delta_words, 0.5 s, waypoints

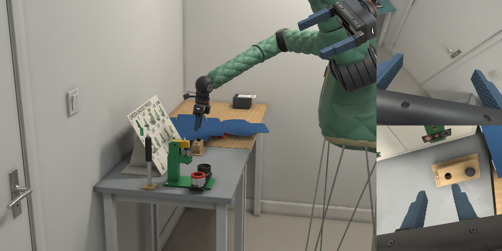R 38 702 2387, -16 99 4, 25 1 97, 40. L 275 137 1145, -91 40 -5, -22 -41 89, 110. Base. Camera 842, 0 28 96, 100 1 0

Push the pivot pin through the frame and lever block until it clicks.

R right 9 down 45 away 67 cw 13 L away 1 B500500500
